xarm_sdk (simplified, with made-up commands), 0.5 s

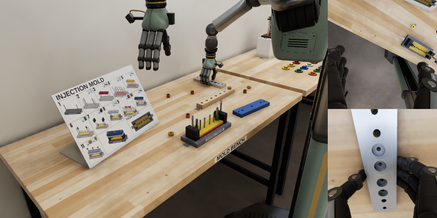R 484 -505 21, 1 2 -100, 39 92 2, 50, tips 0 -37 144, 23 31 146, 0 31 146, -23 31 146. L 438 348 413, 0 0 -100, 0 -100 0, 126, tips 0 76 145, 23 -74 147, 0 -74 147, -23 -74 147. Base. Camera 92 1113 655, 36 -82 -45, -92 -38 -4
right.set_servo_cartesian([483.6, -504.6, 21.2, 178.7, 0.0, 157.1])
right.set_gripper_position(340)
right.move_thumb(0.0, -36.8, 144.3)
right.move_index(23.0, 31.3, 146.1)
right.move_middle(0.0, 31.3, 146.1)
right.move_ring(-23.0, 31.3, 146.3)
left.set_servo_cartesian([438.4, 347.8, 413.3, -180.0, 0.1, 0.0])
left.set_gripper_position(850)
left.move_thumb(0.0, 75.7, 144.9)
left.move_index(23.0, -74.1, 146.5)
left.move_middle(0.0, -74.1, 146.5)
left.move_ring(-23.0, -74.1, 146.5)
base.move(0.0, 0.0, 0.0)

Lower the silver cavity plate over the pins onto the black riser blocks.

right.set_servo_cartesian([480.3, -483.4, 61.2, 178.8, 0.2, 160.5])
right.set_gripper_position(239)
right.move_thumb(0.0, -12.6, 138.0)
right.move_index(23.0, 17.3, 143.1)
right.move_middle(0.0, 17.3, 143.1)
right.move_ring(-23.0, 17.3, 143.4)
left.set_servo_cartesian([438.8, 347.7, 413.2, -180.1, 0.1, 0.0])
